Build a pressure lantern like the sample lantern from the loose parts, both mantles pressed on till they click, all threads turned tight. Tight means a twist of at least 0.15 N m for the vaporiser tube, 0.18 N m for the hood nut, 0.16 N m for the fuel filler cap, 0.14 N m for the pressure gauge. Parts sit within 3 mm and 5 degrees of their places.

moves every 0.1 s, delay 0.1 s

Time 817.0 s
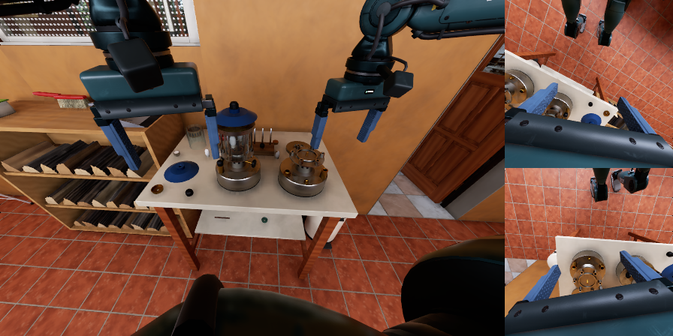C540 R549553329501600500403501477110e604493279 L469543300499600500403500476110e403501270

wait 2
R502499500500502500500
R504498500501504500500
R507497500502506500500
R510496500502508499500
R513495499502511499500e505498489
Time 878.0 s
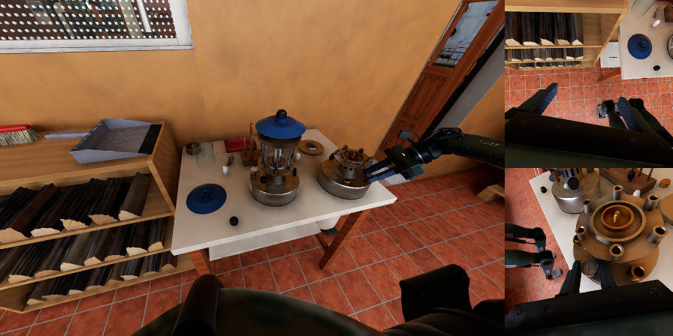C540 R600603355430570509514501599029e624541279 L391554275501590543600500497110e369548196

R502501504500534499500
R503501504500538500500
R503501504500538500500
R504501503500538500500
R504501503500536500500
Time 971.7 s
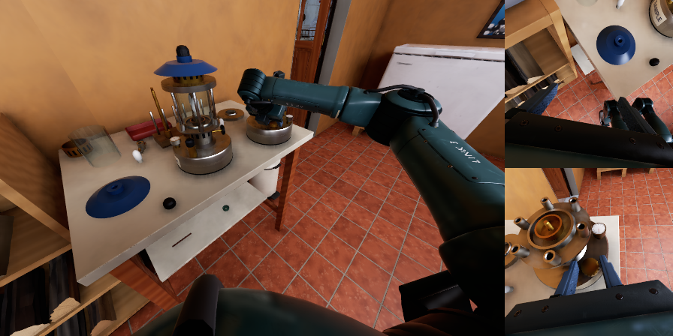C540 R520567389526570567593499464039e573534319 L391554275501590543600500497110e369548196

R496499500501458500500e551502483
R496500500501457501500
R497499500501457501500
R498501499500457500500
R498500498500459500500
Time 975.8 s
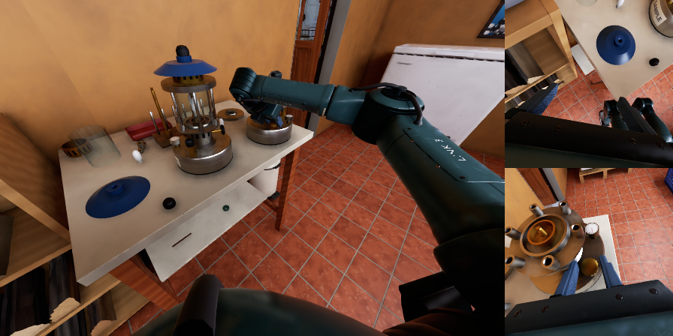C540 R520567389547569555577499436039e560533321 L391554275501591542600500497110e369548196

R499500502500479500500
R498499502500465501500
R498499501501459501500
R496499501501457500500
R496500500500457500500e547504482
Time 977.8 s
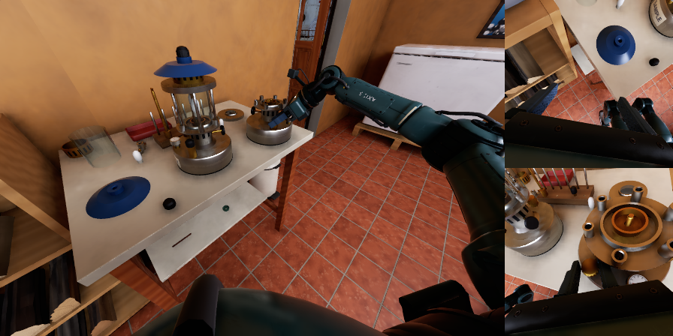C540 R517568388434570527537500593030e594543311 L391554275501591542600500497110e369548196

hold
R500500500500510500500
R500500501500524500500
R501500502500533500500
R501500502499535500500
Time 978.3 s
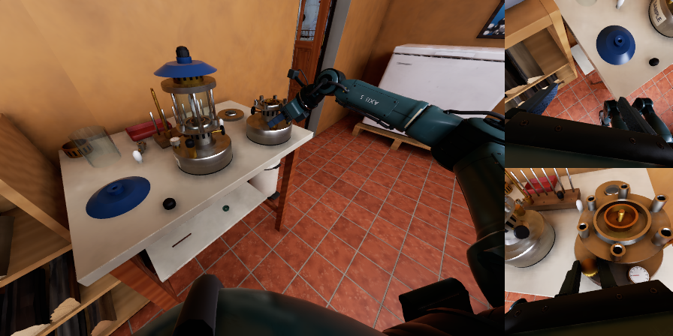C540 R517568388445570546563499578029e598540308 L391554275501590543600500497110e369548196

R501501501499535500500e498492501
R501500501499538500500
R502500501499541501500
R502500501500542501500
R502501501499542501500
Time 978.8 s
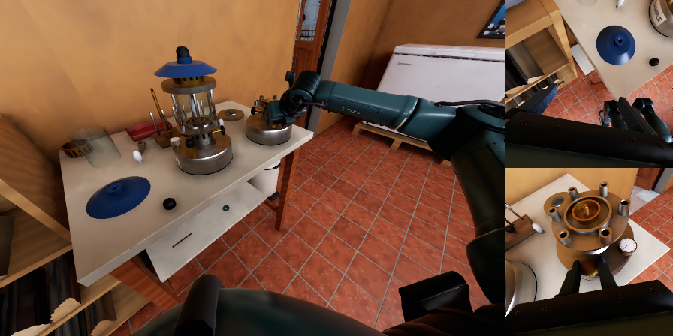C540 R519568389489569571599499517029e590536313 L391554275501591542600500497110e369548196

R502501500499542501500
R502501500499543500500e449491516
R503501499499543500500
R502501499500541500500
R501501499500527500500
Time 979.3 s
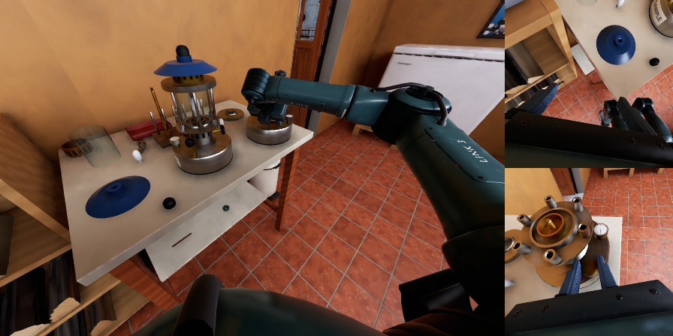C540 R520567389542569559582499443029e563533321 L391554275501591542600500497110e369548196

R500501499
hold
hold
R500501500500500500510
hold
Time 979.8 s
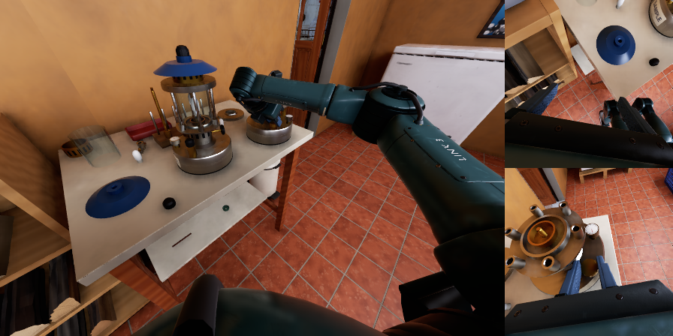C540 R520567389547569555577499436030e560533321 L391554275501591543600500497110e369548196

hold
R500500500
R500500500500498500500
R499500501500485500500
R498499502500468500500
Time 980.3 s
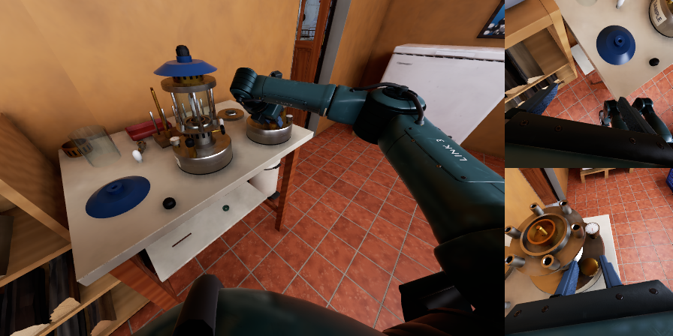C540 R520567389542569559582499443039e564533321 L391554275501591542600500497110e369548196

R498499502501460501500
R497500501501458501500
R496500500500457500500
R497499500500457500500e544505481
R497499499500458501500
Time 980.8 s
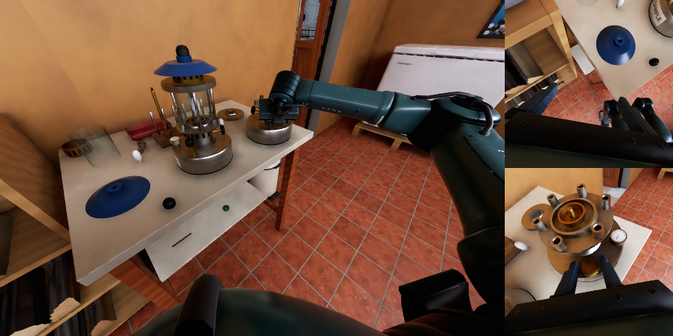C540 R518568389489570571599499516039e590535313 L391554275501590543600500497110e369548196

R497500498500458501500
R498500499501460501500
R498500499501461500500
R499500498501463500500
R499500498500463500500
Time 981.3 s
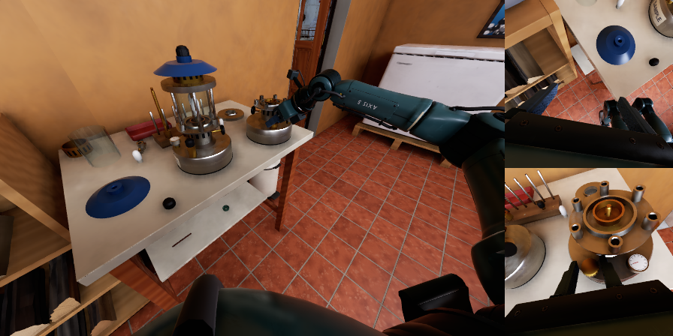C540 R517568388445570545563499578039e598540308 L391554275501590543600500497110e369548196

R499500497500468501500
R498500498501482501500
hold
R499500499
hold
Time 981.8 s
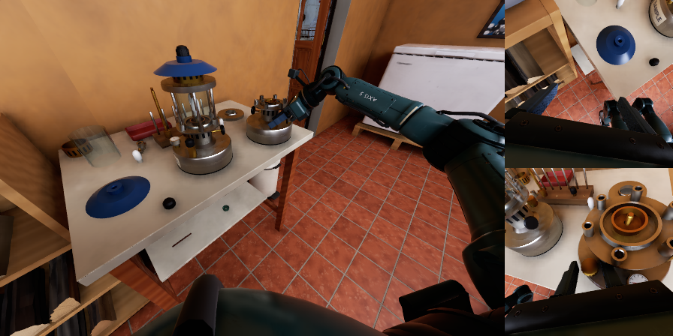C540 R517568387433569527538499593039e595543311 L391554275501591543600500497110e369548196

R500500500500500500479
hold
hold
hold
hold
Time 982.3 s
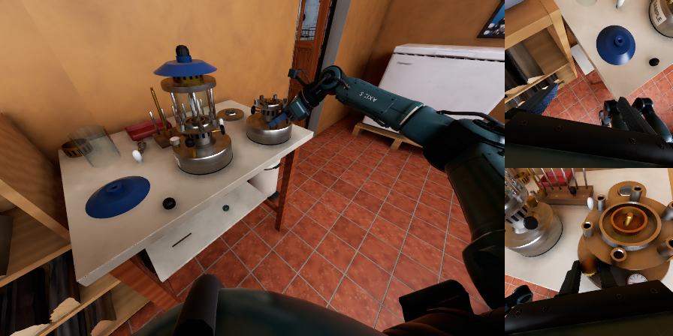C540 R517568388433569528538499593029e595543311 L391554275501591542600500497110e369548196

hold
R500500500500505500500
R500500501499519499500
R500500502499531499500
R501500502499535500500
R501500502500535501500
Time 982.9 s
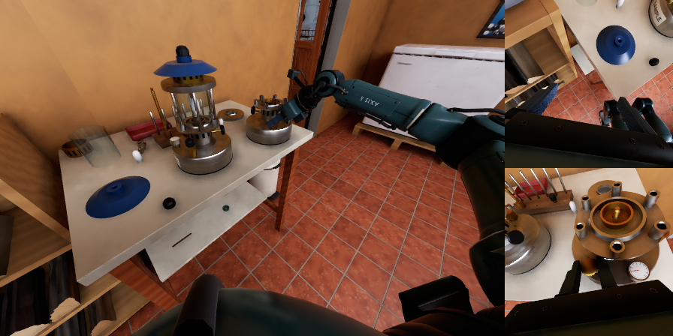C540 R517568388450570551570499571029e598539308 L391554275501591543600500497110e369548196

R501500502499537500500e492495505
R502500502499540501500
R502500502500541501500
R502500502500542501500
R502501501499542501500e455490519
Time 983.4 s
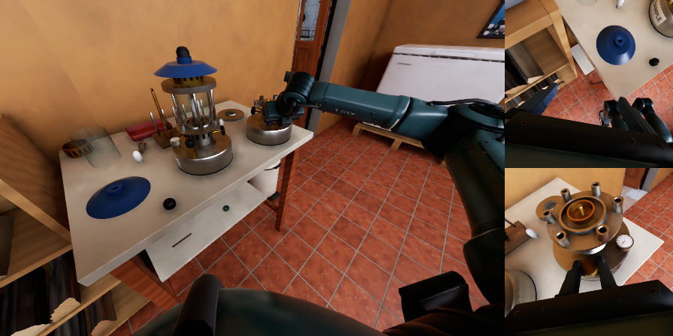C540 R519568389497569572600499506029e587536314 L391554275501591542600500497110e369548196

R502501501499542501500
R503501500499542500500
R503501500499542500500
R502501499500532500500
R501501499500515500500
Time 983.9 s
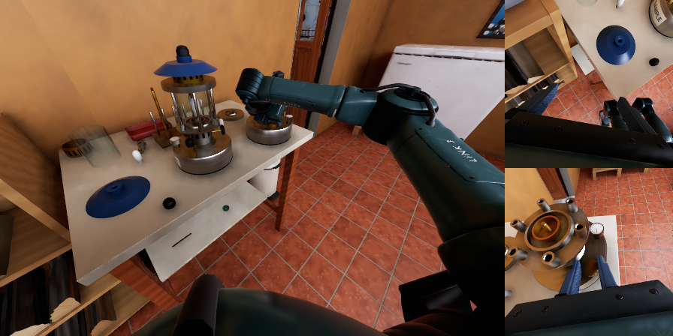C540 R520567389545569556579499438029e561533321 L391554275501591542600500497110e369548196

R500501500
hold
R500501500500500500510
hold
hold
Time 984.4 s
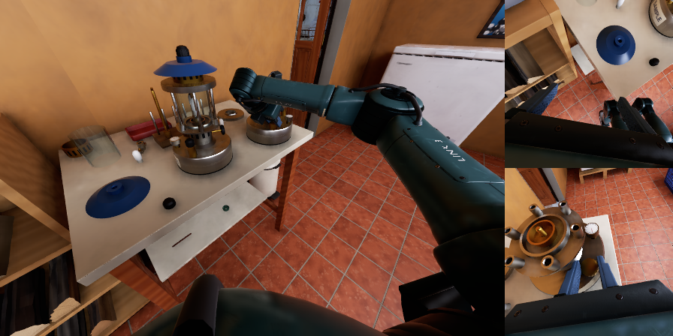C540 R520568389547569555577499436039e560533321 L391554275501591542600500497110e369548196

hold
hold
R499500501500489500500
R498499502500472500500
R498499502500461501500e552498490
R497499501500458501500
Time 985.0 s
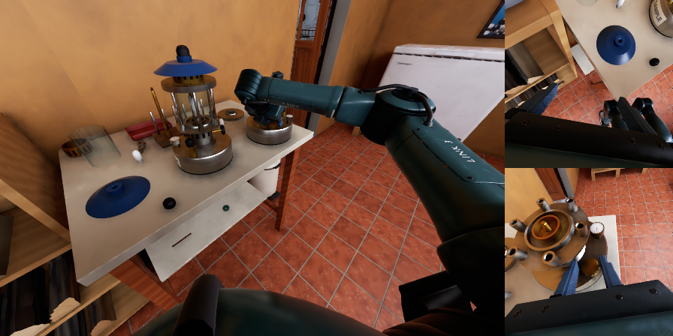C540 R520568389531569565591499458039e573533319 L391554275501591542600500497110e369548196

R497500500501458500500
R497500499501458500500
R497500499500457501500
R497500499500457501500
R497500499500459501500
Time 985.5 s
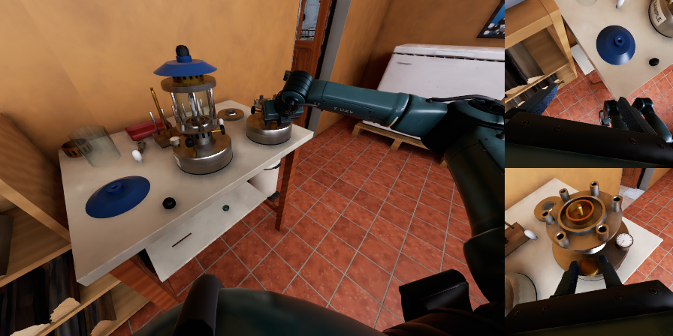C540 R518568389476570567594499535039e596537310 L391554275501590543600500497110e369548196

R498500498501463500500e511504493
R499499498501464500500
R499500498501464500500
R498500498501465501500
R498500498501476501500
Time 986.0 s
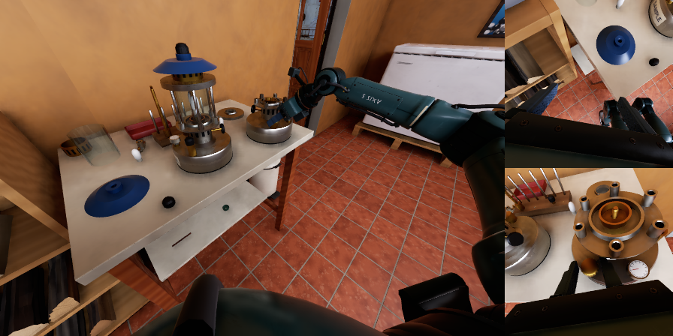C540 R517567388439570537551499586039e596541310 L391553275501590543600500497110e368547197

R499500498500490500500
hold
R500500500500500500500
hold
R500500500500500500479
hold
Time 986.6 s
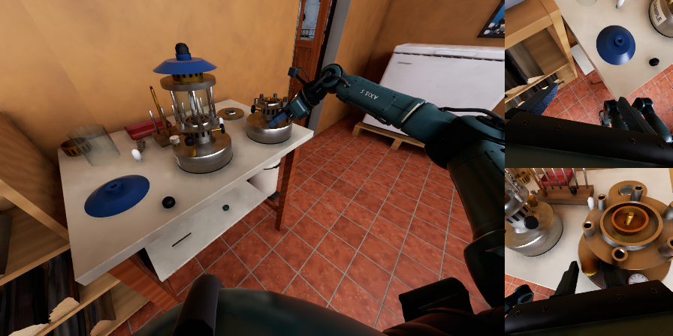C540 R517567387433569527538500593039e595541311 L391553275501591542600500497110e369548196

hold
R499500499
R499500499500501500500
R499500501500513500500
R500500502499528499500
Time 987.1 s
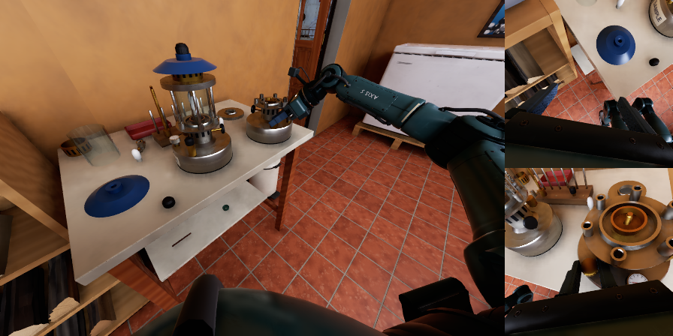C540 R517567388434569528538499592029e595541310 L391553275501591542600500497110e368548196

R500500502499535500500
R501500502500535500500
R501501502500535500500e495496503
R501501502499538500500
R501500502499541501500
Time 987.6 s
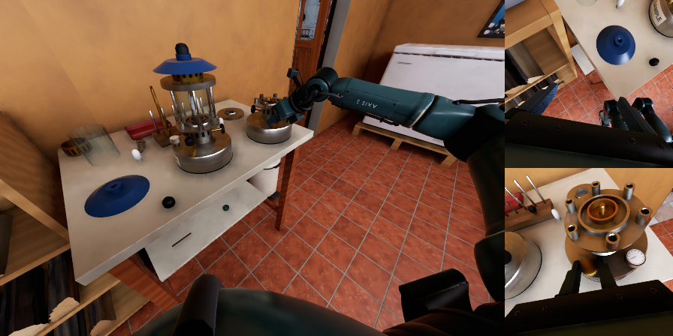C540 R518567389466570563587499549029e595536310 L391553275501591543600500497110e368548197

R502501502500543501500
R502501502500544501500
R502501501499544501500e451491518
R503501501499544501500
R503501500500544500500
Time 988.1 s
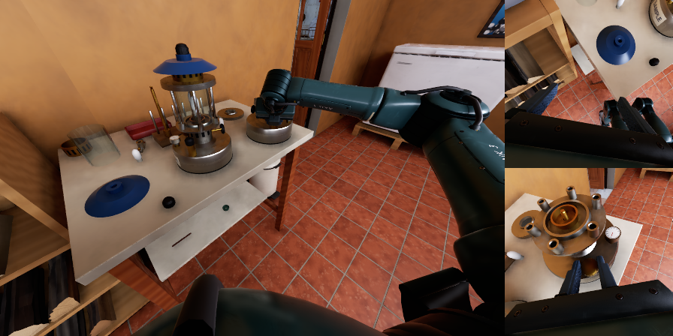C540 R520567389521570569596499471029e572532319 L391553275501591542600500497110e369548197

R503502499500541500500
R502501499500526500500
hold
hold
hold
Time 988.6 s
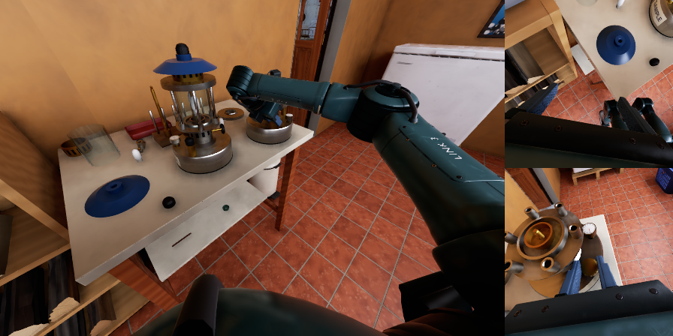C540 R520566389550569552572499431029e557532321 L391553275501591542600500497110e369548196

R500501500500500500510
hold
hold
hold
R500500501500497500500
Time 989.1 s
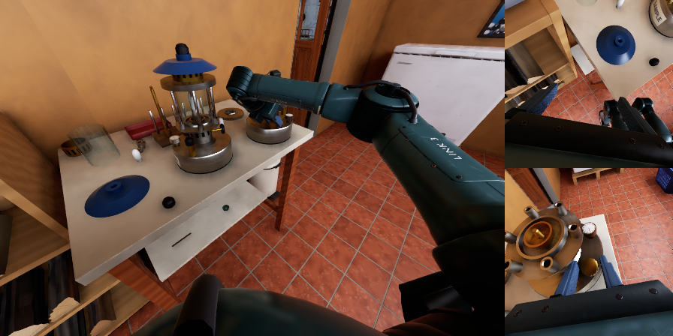C540 R520567389550569552572499431039e557532321 L391553275501591542600500497110e369548196

R499500502500482500500
R498499502500466501500
R498499501500458501500e557498489
R497499501501456500500
R496500500501456500500
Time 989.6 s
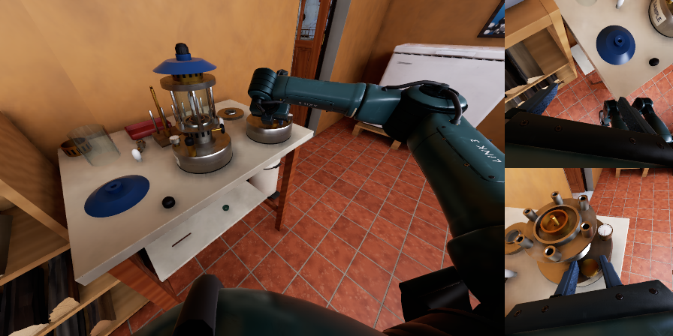C540 R519567389514569571598499482039e579531317 L391553275501591543600500497110e369547197

R496500500500456500500
R497500499500456500500
R497500499500458501500
R498500499500460501500e520505488
R498500499500462501500
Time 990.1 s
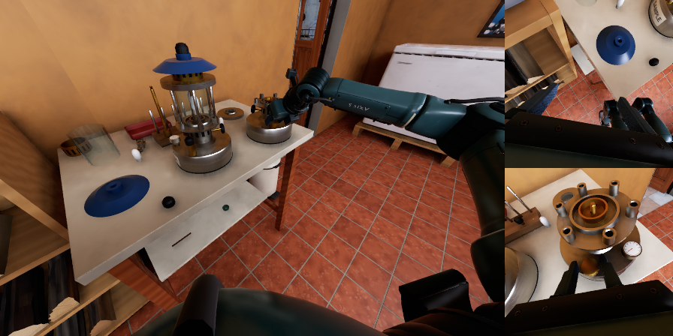C540 R518567388460570559582499557039e597536309 L391552275501591543600500497110e368547197

R498499498501463500500
R499500498501463500500
R499500497501467501500e487519509 Le500501500
R499500498501479501500
hold
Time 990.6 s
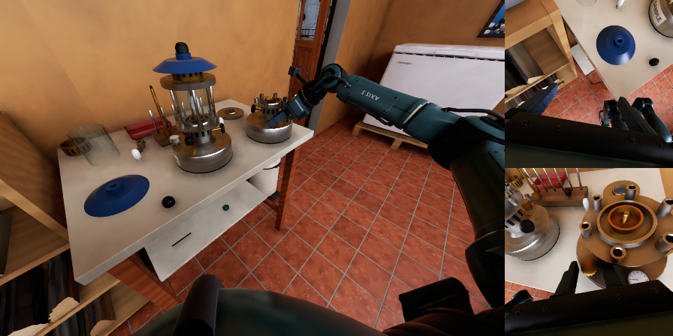C540 R517567387433569528538500592039e595543310 L391552275501591543600500497110e368548197

R499500499
hold
R500501500500500500479
hold
R500500500
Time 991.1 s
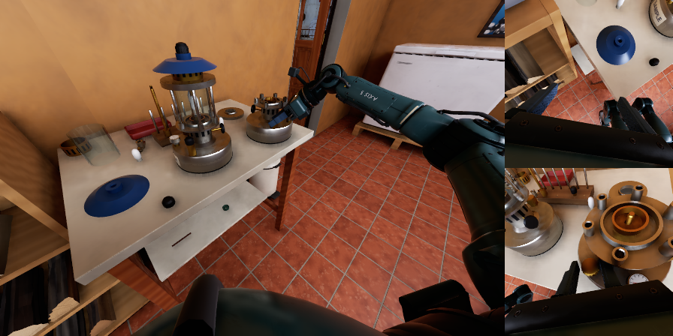C540 R517567388433569528537499593030e595543311 L391552275501591542600500497110e368548197

hold
R499500499499504500500
R500499501499517500500
R500499502499530499500
R501499502499536500500
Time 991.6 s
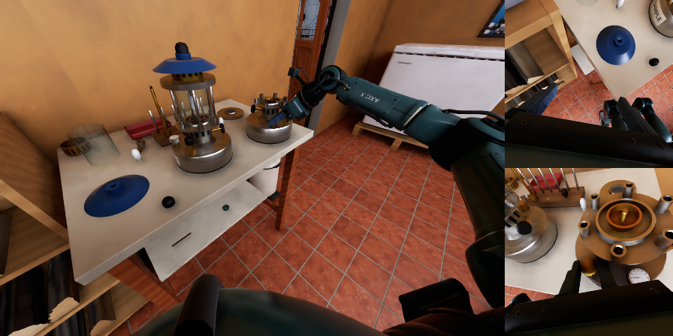C540 R517567388439570538553499585029e596542310 L391552275501591542600500497110e368548197

R501499502500536501500
R501499502500536501500
R501500502499537500500
R502500502499538500500
R502500502500539501500
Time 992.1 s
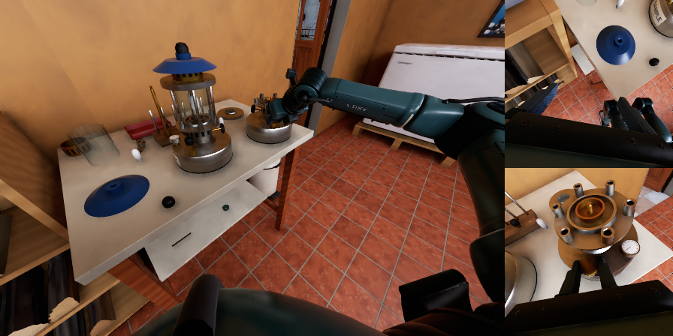C540 R518567389482570569596499526030e592535312 L391552275501591542600500497110e368548197

R502500501500539501500
R503500499499539500500
R502500498499539500500
R502500498499537500500
R501500499500523500500
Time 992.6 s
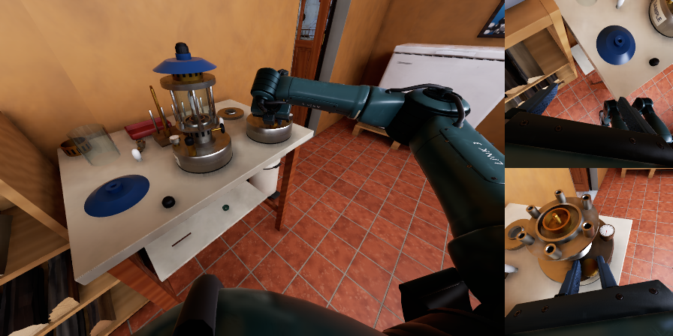C540 R520566389530569565591499459030e570532320 L391552275501591542600500497110e368548197

R500500499500509501500
R500500500500502501500
hold
R500500500500502500500
R500501500500509500500
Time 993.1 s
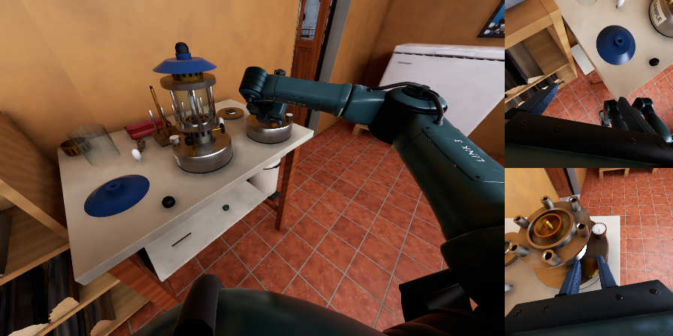C540 R520566389536569563587499451029e567532320 L391552275501591542600500497110e368548197

R501501499500516500500
R500501499500512500500
R500501499
hold
hold
R499501499499501500510
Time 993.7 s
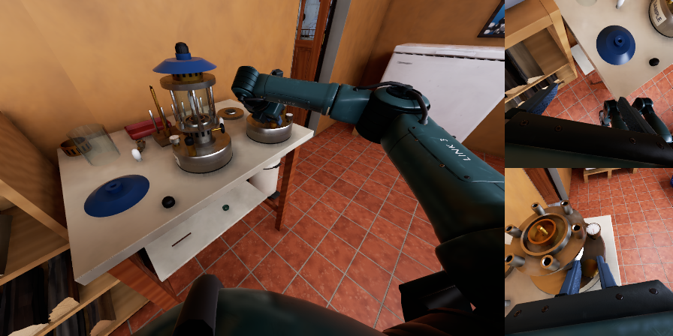C540 R521566389544569557579499439029e562532321 L391552275501591542600500497110e368548197

hold
hold
hold
hold
hold
R496496494
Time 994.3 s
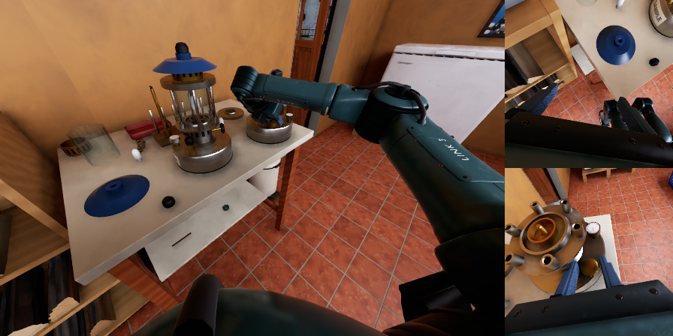C540 R520566389545569556579499438039e561533321 L391552275501591542600500497110e368548197

R491492488
R486488483
R486486479e496486498
R495484473500500501500e506478496
R505483468e516473493
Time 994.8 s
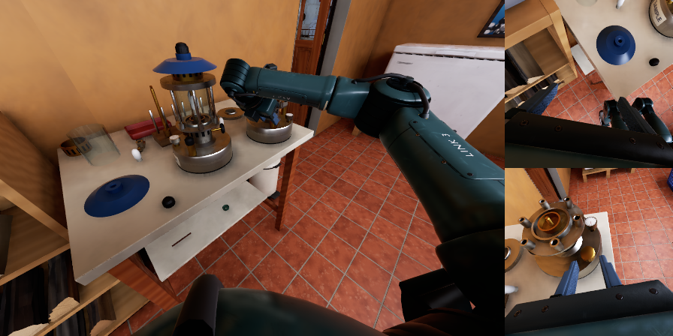C540 R515561379544569557579500439039e561527320 L391553275501591542600500497110e369548197

R510482465500500500500e519470490
R510482465e517469488
R507485472e511473489
R505490481e506479491
R503496490e503489495
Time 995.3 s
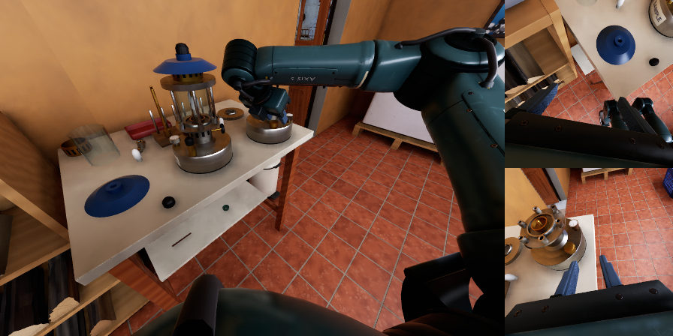C540 R519553363544569557579500439039e568513315 L391553275501591543600500497110e368548197

hold
hold
hold
R500499500
R500496500e499496500 L500497500e500496499
R500491500e499490500 L500491500e500490499
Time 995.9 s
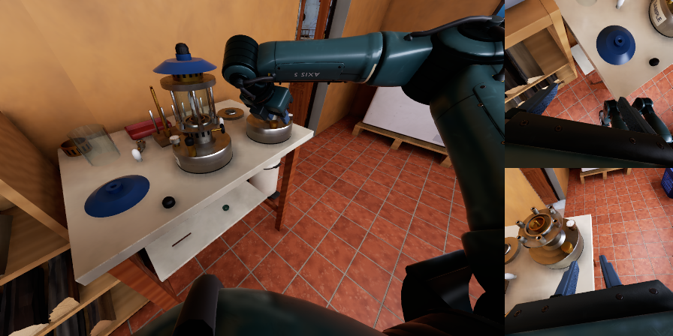C540 R520552363545569557579499438039e568512314 L391553275501591542600500497110e369548196

R500484500e499484500 L500484500e500483500
R500478500e500480500 L500478500e500479501
R500473500e500476499 L500473500e499476502
R500475500e500477499 L500474500e499476502
R500480500e499480500 L500480500e500480500
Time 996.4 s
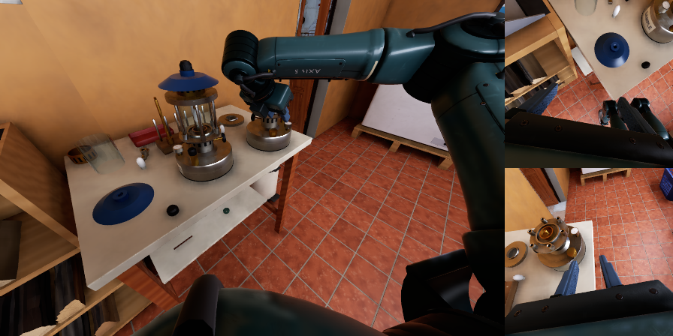C540 R520550363544569557579500438039e568511314 L391551275501590543600500497110e368546197

R500481500e500481500 L500482500e500481500
R500482500e500481500 L500481500e500481500
R500481500e500481500 L500480500e500481500
R500482500e500481501 L500482500e500481500
R500479500e500479500 L500480500e500479499
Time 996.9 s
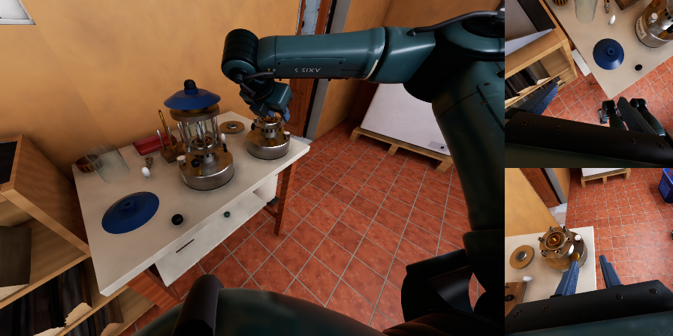C540 R520551363545569557579500439039e568511314 L391551275501591542600500497110e368547197

R500480500e500479500 L500480500e500480499
R500479500e500479500 L500479500e500479500
R500479500e500479500 L500479500e500479500
R500479500e500479500 L500479500e500479500
R500482500e500480501 L500482500e500481499
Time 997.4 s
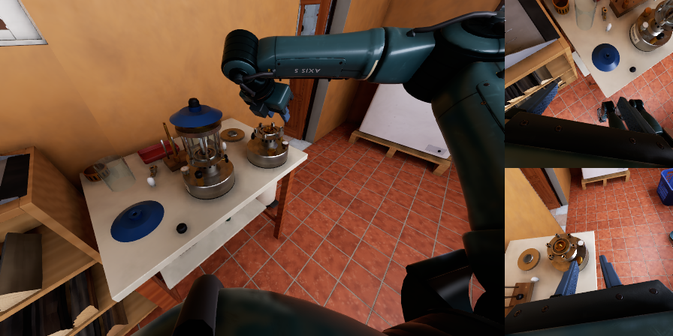C540 R520551363545569557579500439039e568511314 L391551275501591542600500497110e368547197

R500488500e500484501 L500488500e501485497
R500495500 L500495500
hold
hold
hold
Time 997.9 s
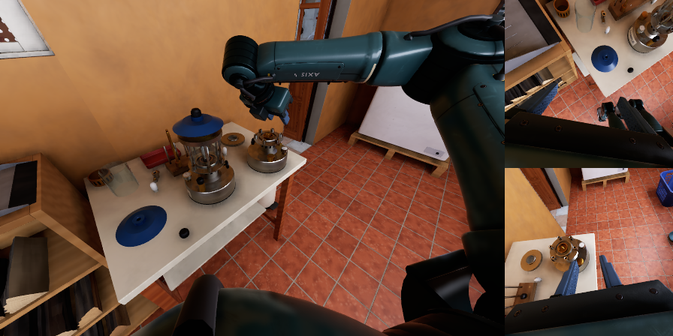C540 R520552363545569557579499439039e568511314 L391553275501591542600500497110e369547196

hold
R500499500
B502498501
B506494503
B510490506
B515486508
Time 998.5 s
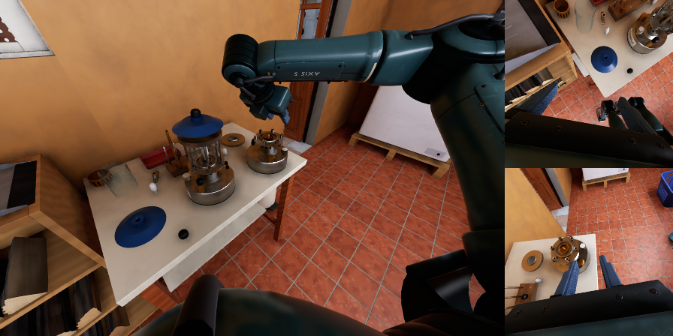C540 R520552363545569557579500439039e568511314 L391553275501590543600500497110e369547197

B519481510
B523477513
B526474515
B529472516
B532469517
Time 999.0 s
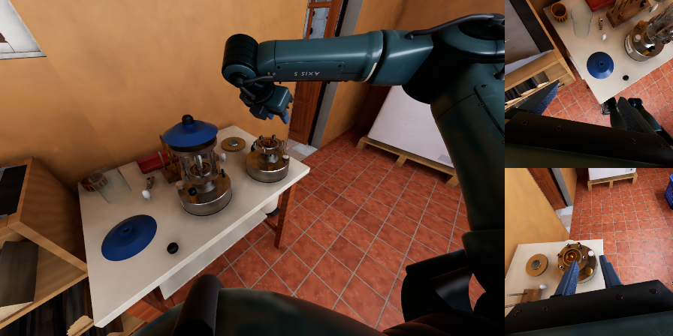C540 R520552363545569557579500439039e568511314 L391553275501590543600500497110e369547197

B534466519
B536465520
B537464521
B538463521
B538462521
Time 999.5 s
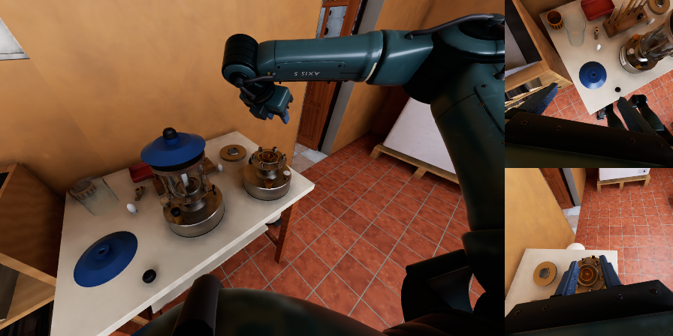C540 R520552363545569557579499438039e569511314 L391553275501590543600500497110e369547197

B538463521
B537464521
B536465520
B534467519
B532469517
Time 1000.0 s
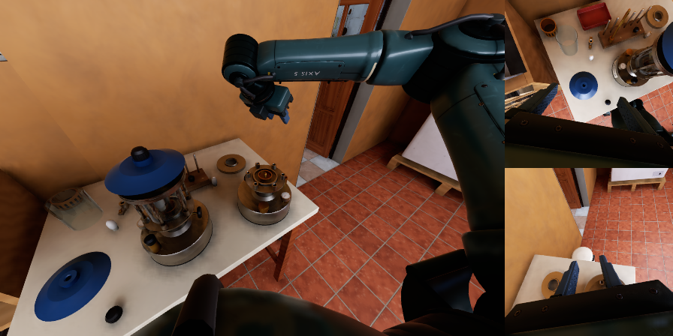C540 R520552363544570556579500438039e568511314 L391552275501591542600500497110e368547196

B529471516
B526474514
B522478513
B518482510
B514486508
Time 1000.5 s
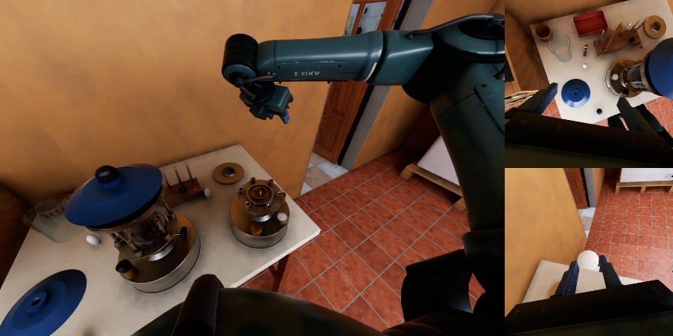C540 R520552363545570556579499438039e568511314 L391552275501591542600500497110e368547196

B510490505
B506495503
hold
hold
hold
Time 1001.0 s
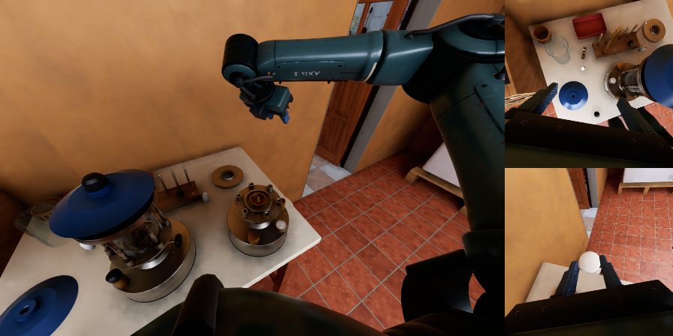C540 R520552363545569557579499439039e568511314 L391553275501591542600500497110e369547197

hold
hold
hold
R491505498499495501503e498496499
R481511497498490501500e495494498
R470518495496484502500e492499501
